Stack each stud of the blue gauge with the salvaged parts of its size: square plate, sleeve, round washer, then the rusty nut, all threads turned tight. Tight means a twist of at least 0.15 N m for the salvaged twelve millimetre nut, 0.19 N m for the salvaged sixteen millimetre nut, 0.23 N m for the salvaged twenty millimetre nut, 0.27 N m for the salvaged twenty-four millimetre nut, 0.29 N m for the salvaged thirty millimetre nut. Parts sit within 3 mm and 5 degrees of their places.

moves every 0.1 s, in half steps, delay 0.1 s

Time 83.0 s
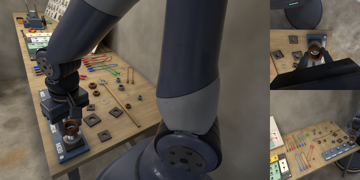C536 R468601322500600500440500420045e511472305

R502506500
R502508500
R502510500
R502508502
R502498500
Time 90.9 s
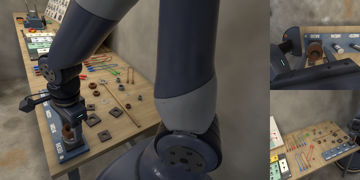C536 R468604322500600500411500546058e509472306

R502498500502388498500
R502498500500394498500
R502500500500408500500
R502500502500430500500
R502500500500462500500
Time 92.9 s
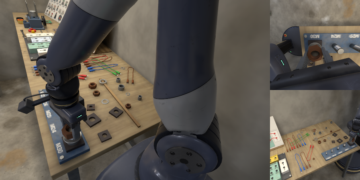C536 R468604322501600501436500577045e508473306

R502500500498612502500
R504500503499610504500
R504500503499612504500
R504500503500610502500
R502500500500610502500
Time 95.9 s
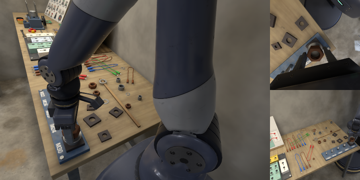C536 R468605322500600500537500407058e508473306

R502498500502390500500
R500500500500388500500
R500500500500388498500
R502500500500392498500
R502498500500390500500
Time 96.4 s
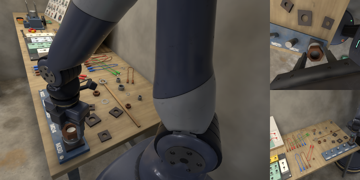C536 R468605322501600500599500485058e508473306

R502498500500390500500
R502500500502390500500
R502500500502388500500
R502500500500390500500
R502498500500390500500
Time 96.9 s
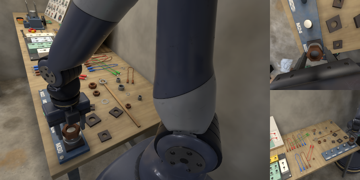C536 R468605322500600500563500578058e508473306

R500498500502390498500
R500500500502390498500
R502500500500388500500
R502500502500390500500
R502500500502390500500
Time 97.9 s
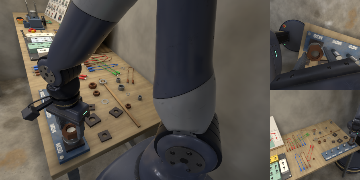C536 R468605322500600500401500516058e508473306

R502498500500398500500
R502498500500416500500
R502500502500446500500
R502500500500478500500
R500500500500496500500
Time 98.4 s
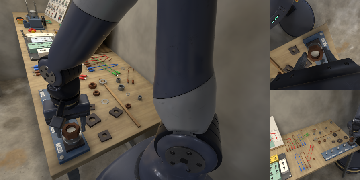C536 R468605322500600500411500454058e508473306

R500498500500500500460
R502498500500500500460
R502500500500500500460
R502500500500500500460
R502500500500502500490
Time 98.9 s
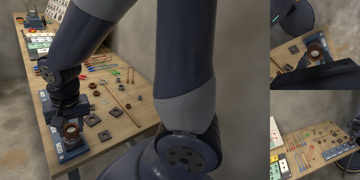C536 R468605322500600500411500454046e508473306

R502500500500528500490
R502500500500566500490
R502500500500594502500
R502500500500606502500
R502500500498610502500
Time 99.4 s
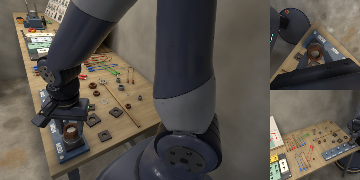C536 R468605322500600500401500515045e508473306

R502500500498612502500
R502500500500610502500
R502500500500612502500
R502500500499612504500
R502500500499612504500
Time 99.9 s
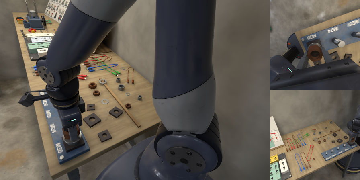C536 R468605322501600500464500593045e507473306

R502502500499610504500
R502502500499612504500
R502502500500612502500
R502502500500612502500
R502502500500610502500
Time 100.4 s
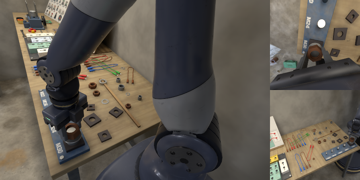C536 R468605322501600500562499578045e507473306

R502502500500610502500
R502502500500610502500
R502502500500610502500
R502502500500610502500
R502502500500612502500
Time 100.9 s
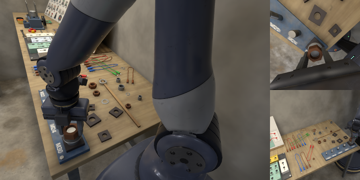C536 R468605322501600500599499486045e507473306

R502502500502612502500
R502502500502612502500
R502502500502610502500
R502502502502610502500
R502502502502600502500
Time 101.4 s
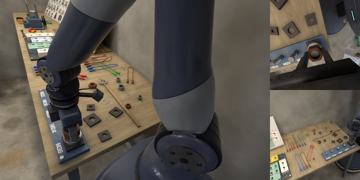C536 R468605322501600500537499407045e507473307

R502502500502584502500
R502502500502554502500
R502502500502524502500
hold
hold
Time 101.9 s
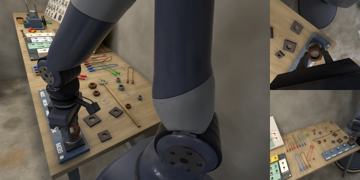C536 R468605322501600499495499400045e507473307

R502500500500500500500
hold
hold
hold
R502500500500500500513
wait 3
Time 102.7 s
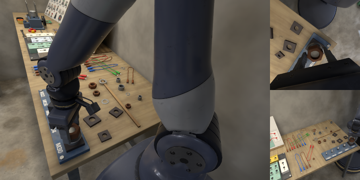C536 R468606322501600499495499400058e507473307

R500498500500494502500
R500498502502460502500
R502500502502422502500
R504502501502400500500
R504500501502392500500
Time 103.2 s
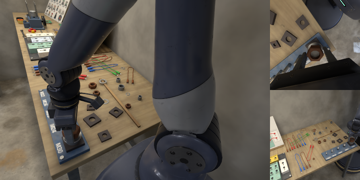C536 R468606322500600500543500410058e507473306

R502498500500390498500
R502498500500390498500
R500500500500388500500
R500500500500390500500
R502500500502392500500
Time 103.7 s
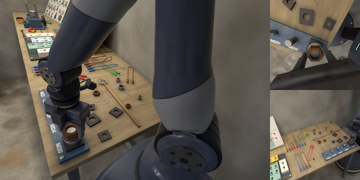C536 R468606322500600500600500492058e507473306

R502498500502392500500
R502498500500388500500
R502500500500390498500
R502500500500390498500
R502500500500390500500
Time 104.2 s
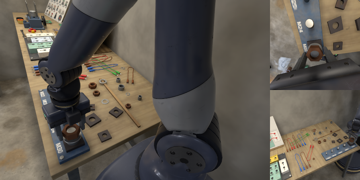C536 R468606322500600500558500582058e507473306

R502498502502388500500
R502498500502390500500
R500500500500390500500
R502500500500388500500
R502500500502390500500
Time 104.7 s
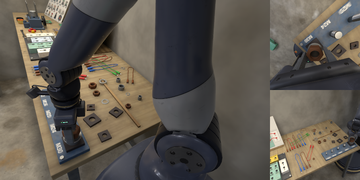C536 R468606322500600500457500590058e507473306

R502498500502392500500
R502500500502388498500
R502500500502388498500
R500500500500388500500
R500498500500394500500
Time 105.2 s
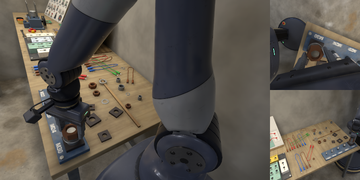C536 R468606322500600500400500509058e507473306

R502498500502406500500
R502500500502424500500
R502500500500456500500
R502500502500484500500
hold
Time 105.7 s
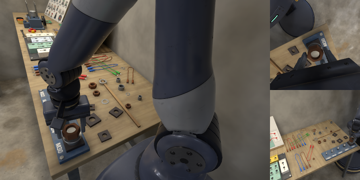C536 R468606322500600500411500454058e507473306

R502498500500500500460
R502498500500502500460
R502500500500502500460
R502500500500500500460
R502500500500504500490
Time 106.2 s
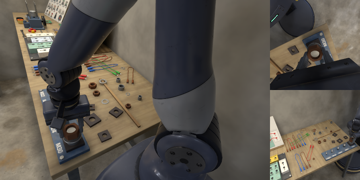C536 R468605322500600501411500454045e507473306

R502500500498538500490
R502500500498576500490
R502500500498600500500
R502500500498608502500
R502500500498610502500
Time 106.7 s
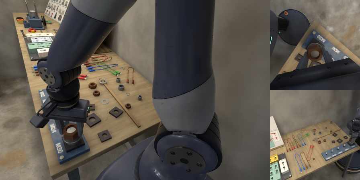C536 R468605322501600501402500521045e507473306

R502500500498612502500
R502500500498612502500
R502500500497612504500
R502500500499612504500
R502500500499610504500
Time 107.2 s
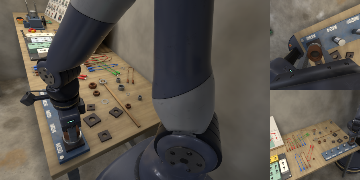C536 R468606322501600500469500595045e507473306

R502502500499612504500
R502502502499612504500
R502502502500610502500
R502502502500608502500
R502502502500612502500
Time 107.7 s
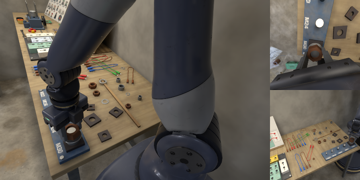C536 R468606322501600500567499574045e507473307

R502502502500612502500
R502502502500612502500
R502502502500610502500
R502502502500612502500
R502502502500610502500
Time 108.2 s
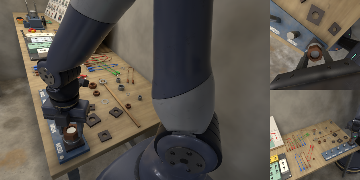C536 R468606322501600500598499479045e506473307

R502502502500612502500
R502502502502612502500
R502502502502610502500
R502502502502608502500
R502502502502594502500
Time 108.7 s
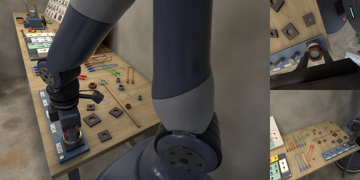C536 R468606322501600500532499405045e506473307

R502502502502576502500
R504502503502544502500
R504502503502516502500
hold
hold
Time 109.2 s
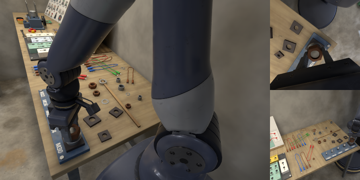C536 R468606322501600500495500400045e506473307

R502500500500500500500
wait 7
R502500500500500500513
hold
hold
hold
R500498500500492502500
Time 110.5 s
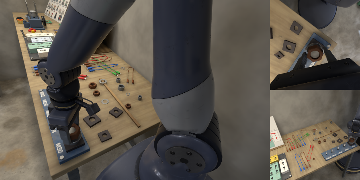C536 R468606322501600500495500400058e506473307

R502500502502456502500
R502500502502420500500
R502500500502400500500
R502498500500392500500
R502498500500388500500
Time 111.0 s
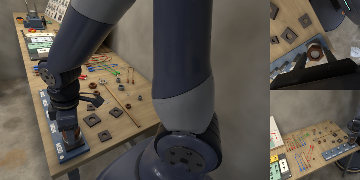C536 R468606322500600500554500416058e506473307

R502500500500390500500
R502500500502390500500
R502498500502390500500
R502498500500388498500
R502500500500390498500
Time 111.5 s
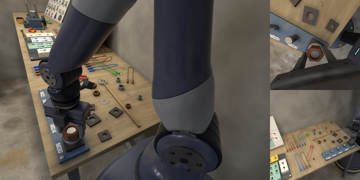C536 R468606322500600500600500504058e507473307

R500500500500390500500
R502500500500388500500
R502500500502388500500
R502500500502390500500
R502498500500390500500
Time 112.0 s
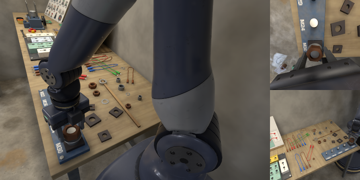C536 R468606322500600500547500588058e507473307

R502498500500390498500
R500500500502390500500
R500500500502388500500
R502498500502390500500
R502498500500390500500
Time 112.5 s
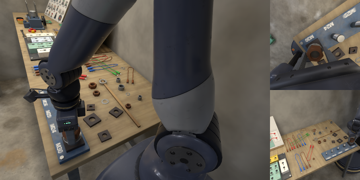C536 R468606322500600500447500585058e507473307

R502500500500390498500
R502500502502390498500
R502500500502388500500
R502498500500392500500
R502498500500406500500
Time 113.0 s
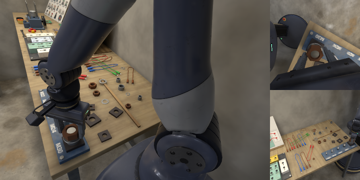C536 R468606322500600500400500497058e506473307

R502500500500428500500
R502500500500458500500
hold
hold
R500500500500500500460
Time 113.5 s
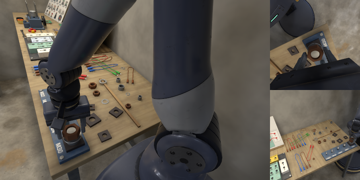C536 R468606322500600500411500454058e506473307

R500500500500500500460
R502498500500500500460
R502498500500500500460
R502498500500508502490
R502498500500542502490
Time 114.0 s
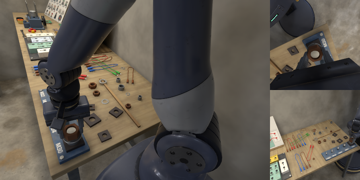C536 R468606322500600500411500454045e506473307

R502498500500580500490
R502498500500602502500
R502500500500608502500
R502500500500610502500
R502500500500612502500
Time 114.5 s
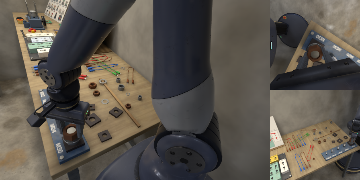C536 R468606322501600500406500533045e506473307

R502500500500610502500
R502500500500610502500
R502500500500612502500
R502500500499610504500
R502500500499610504500
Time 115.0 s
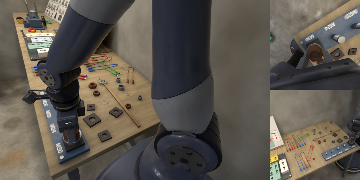C536 R468607322501600500482500598045e506474307

R502500500500612502500
R502500500500612502500
R502500500500610502500
R502500500500612502500
R502500500500610502500
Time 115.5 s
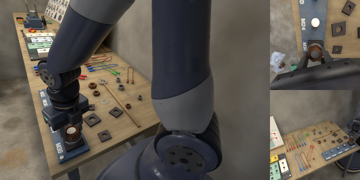C536 R468607322501600500576499565045e506474307

R502500500500610502500
R502500500500612502500
R502500500500610502500
R502500500500612502500
R502500500502610502500
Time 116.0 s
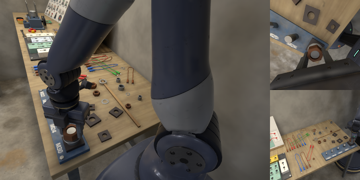C536 R468607322501600500594499467045e506474307

R502500500502610502500
R502500500502612502500
R502500500502608502500
R502500500502594502500
R502500500502574502500
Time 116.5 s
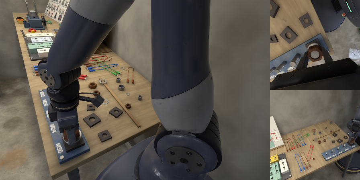C536 R468607322501600500522499402045e505474307

R502500500502542502500
R502500500502514502500
hold
hold
R502500500502500502513
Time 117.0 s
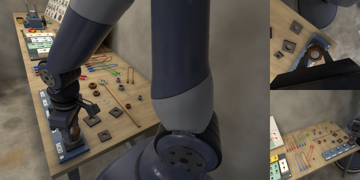C536 R468607322501600500495500400045e505474307

hold
hold
hold
R500498502500476500500
R502498502500438500500
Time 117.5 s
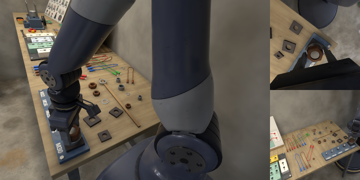C536 R468607322500600500502500400058e506474307

R502500500500408500500
R502500500502396500500
R500500500502390500500
R502498500500388500500
R502498500500390500500
